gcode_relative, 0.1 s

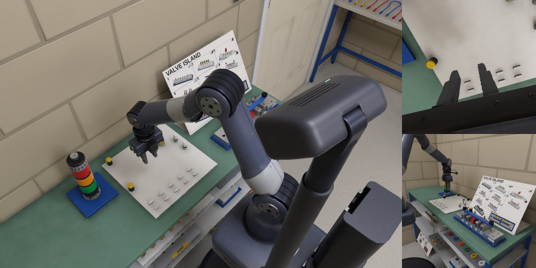R 507 127 929, 0 -1 -100, -3 -100 1, 32. Base. Camera -132 506 1904, 46 -46 -76, -71 -71 0

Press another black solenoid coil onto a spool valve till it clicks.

G91 G1 X2.5 Y22.8 Z-8.8 A0.1 B0.0 C-0.3 S32.5
